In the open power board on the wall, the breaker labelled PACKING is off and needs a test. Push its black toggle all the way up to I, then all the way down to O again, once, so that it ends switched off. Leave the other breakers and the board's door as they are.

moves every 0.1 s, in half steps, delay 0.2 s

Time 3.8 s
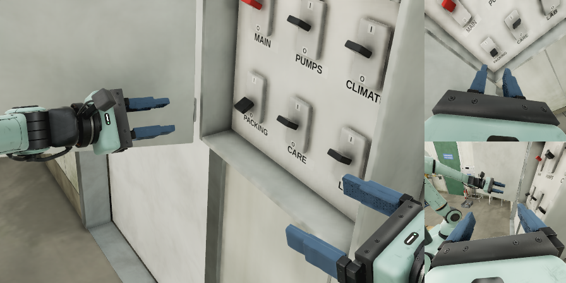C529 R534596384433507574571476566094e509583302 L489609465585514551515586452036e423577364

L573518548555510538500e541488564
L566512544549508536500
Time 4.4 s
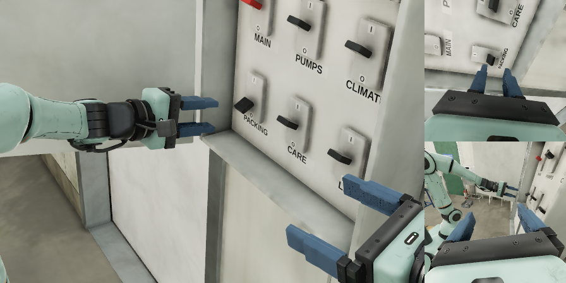C529 R534596384433507574571476566094e509583302 L505612475584517552487598489036e432574379

hold
hold
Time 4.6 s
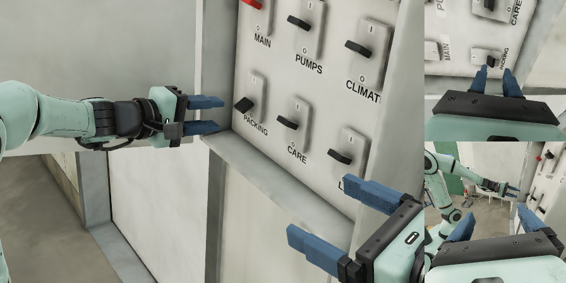C529 R534596384433507574571476566094e509583302 L506612475583517552485599491036e432574379

L503500503
L519498512
L539498523
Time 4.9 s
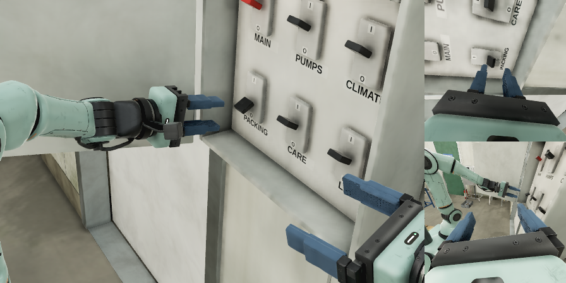C529 R534596384433507574571476566094e509583302 L506612475583517552486599491036e432574379

L554498533
L560498538
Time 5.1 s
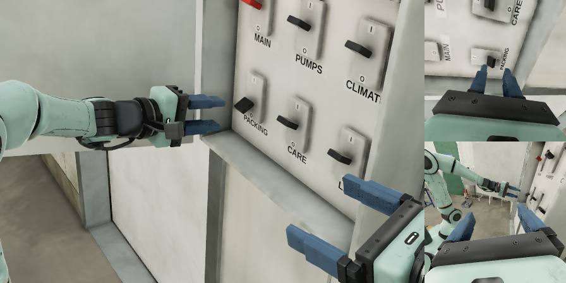C529 R534596383433507574571476566094e509583302 L507612476583517552486599491036e433574382

L552494533
L536490523
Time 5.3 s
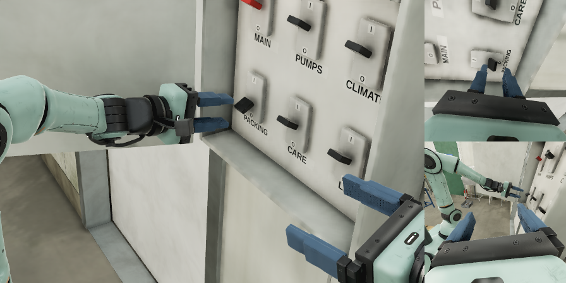C529 R534596384433507574571476566094e509583302 L514612480583517552485599491036e433574388

L517480511
L504472501
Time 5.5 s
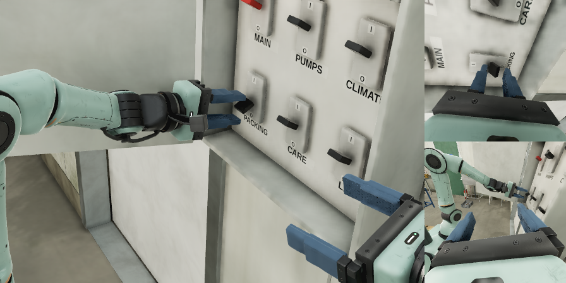C529 R534596384433507574571476566094e509583302 L517611483583517552486598491036e434574392

L496464496
L496456496
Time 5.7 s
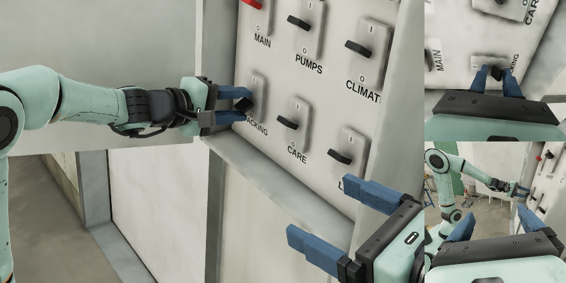C529 R534596384433507574571476566094e509583302 L518610483583518552485598490037e433574392

L497452497e497498483
L503458500
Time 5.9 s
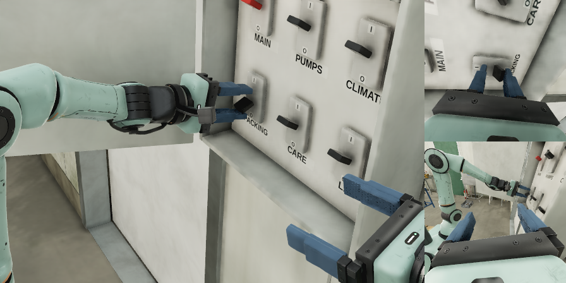C529 R534596384433507574571476566094e509583302 L517607483583519552484598490038e432574391

L504478501
hold
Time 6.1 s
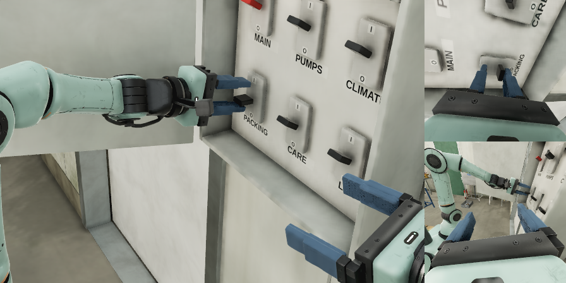C529 R533596383433507574571476566094e509583302 L517604483583518552485598491036e432574390

hold
hold
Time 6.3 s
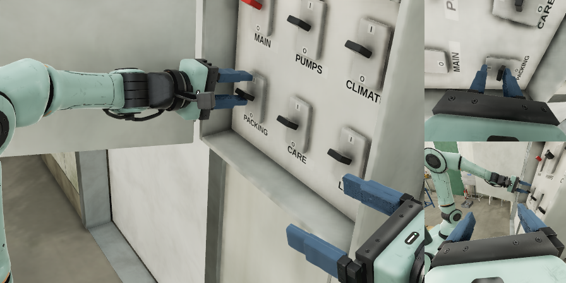C529 R534596384433507574571476566094e509583302 L518602483583518552485598490037e432574389

hold
L497508500
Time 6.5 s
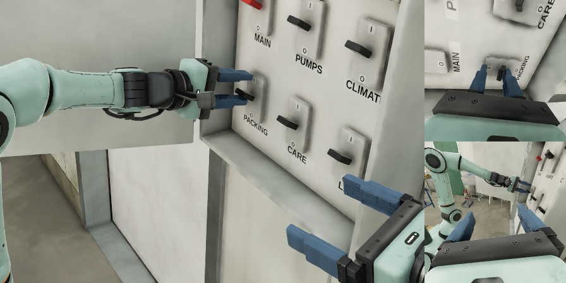C529 R534596384433507574571476566094e509583302 L518602483583518552485598490037e432574390

L496524499
L494538497
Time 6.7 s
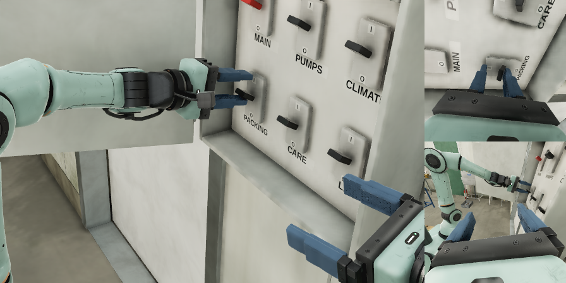C529 R534596384433507574571476566094e509583302 L518602483583518552485598491036e432574390

L494546497
L496546499
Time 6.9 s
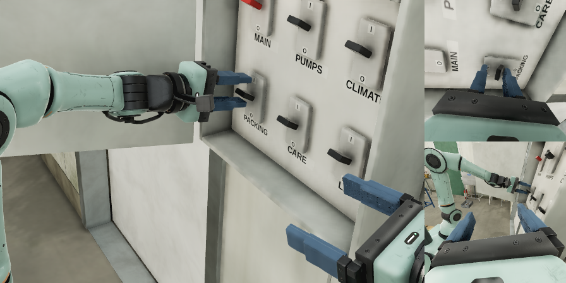C529 R534596383433507574571476566094e509583302 L517605483584517552486599491036e432574390

L497546497
L499548499
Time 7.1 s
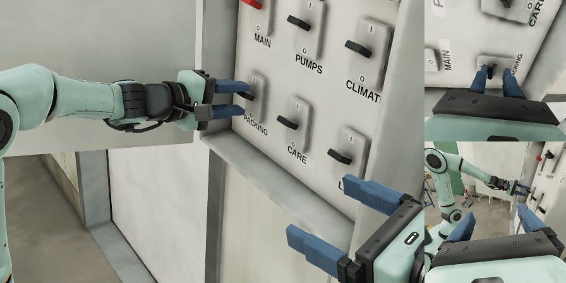C529 R534596383433507574571476566094e509583302 L517609482584516552487599492038e433574390

L501550501
L504532504
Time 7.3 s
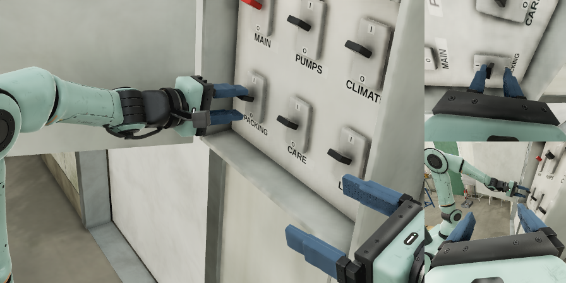C529 R533596383433507574571476566094e509583302 L516612482584516553487599492037e434574391

L503514503
L501500499500500500500
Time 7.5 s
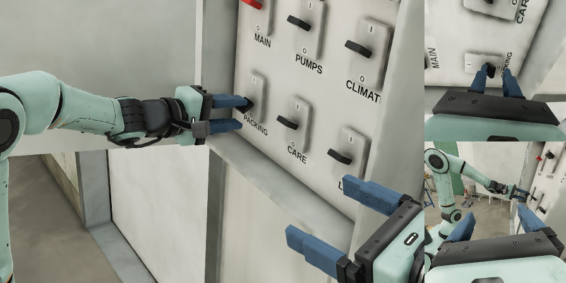C529 R534596384433507574571476566094e509583302 L516615482584516553486599491036e434574391

hold
hold
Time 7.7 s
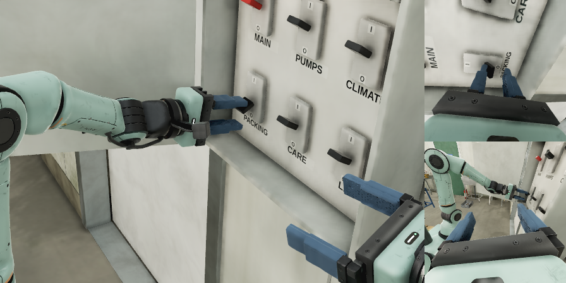C529 R534596383433507574571476566094e509583302 L516615482584516552486599491036e434574392

hold
hold
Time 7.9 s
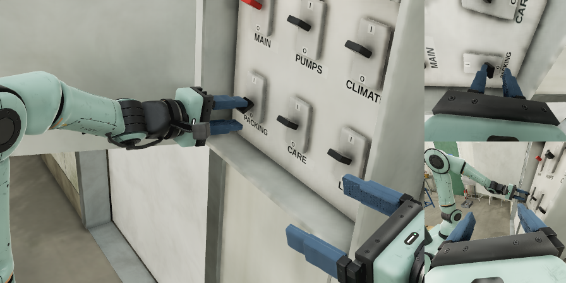C529 R534596384433507574571476566094e509583302 L516615482584516553486599491036e435574391

L486498492499500501540
L470496482499502501540
L443492464500502503540
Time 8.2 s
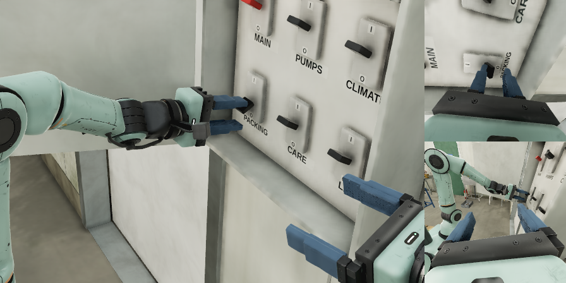C529 R534596384433507574571476566094e509583302 L515615481583517552486599491050e434574391

L423488451500500503528
L407488441
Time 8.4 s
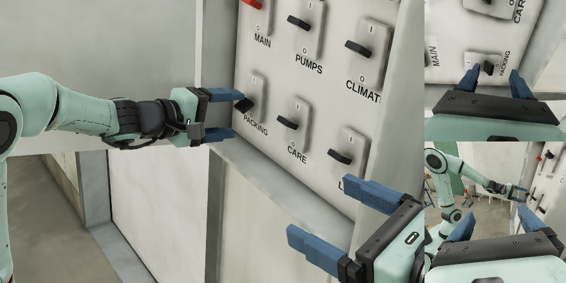C529 R534596384433507574571476566094e509583302 L512614479584517552485599491076e433574387

L404488438e479512403
L412490444e483516417
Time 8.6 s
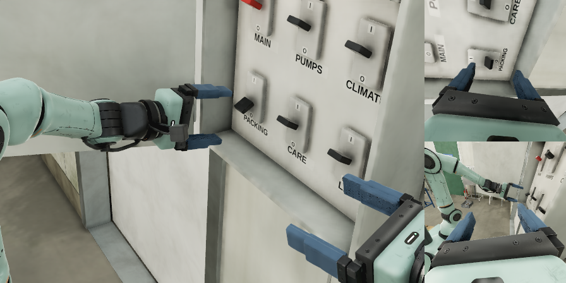C529 R534596384433507574571476566094e509583302 L504613474583518552485598491094e431574378

L428492456e486514434
L457496473e489510462
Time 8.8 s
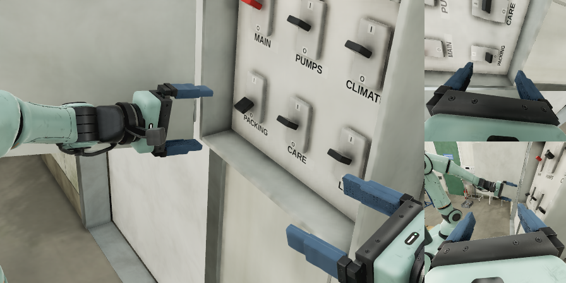C529 R534596383433507574571476566094e509583302 L493612468583518552485598491094e429576370

Le495506485
hold
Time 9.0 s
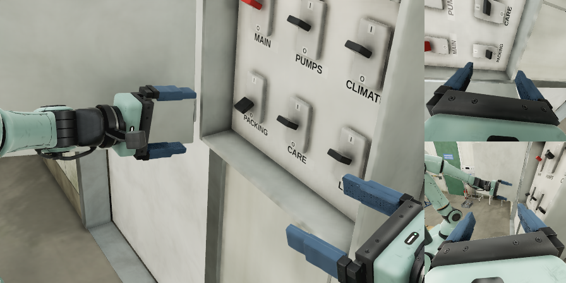C529 R534596383433507574571476566094e509583302 L490612465583518552485598491094e428577365

hold
R500500500
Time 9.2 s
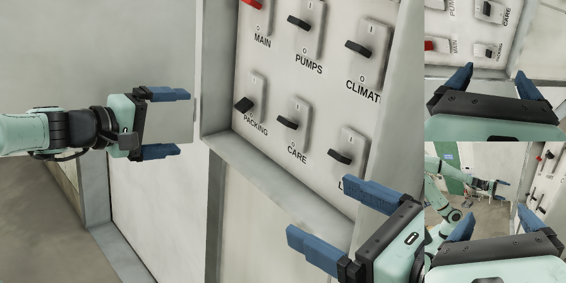C529 R534596384433507574571476566094e509583302 L490612465583518552485598491094e428577365

hold
L500500500
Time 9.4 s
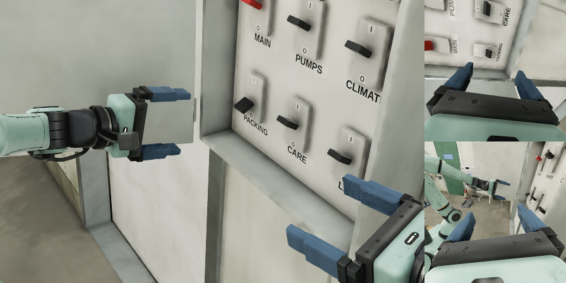C529 R534596383433507574571476566094e509583302 L490612465583518552485598491094e428577365

hold
hold
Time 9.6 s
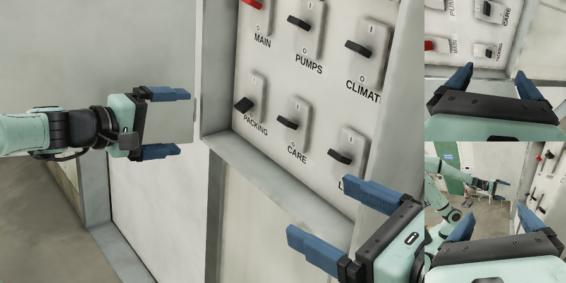C529 R534596384433507574571476566094e509583302 L490612465583518552485598491094e428577365

hold
hold
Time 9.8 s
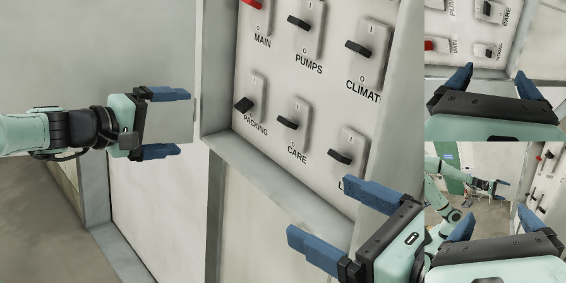C529 R534596384433507574571476566094e509583302 L490612465583518552485598491094e428577365

done
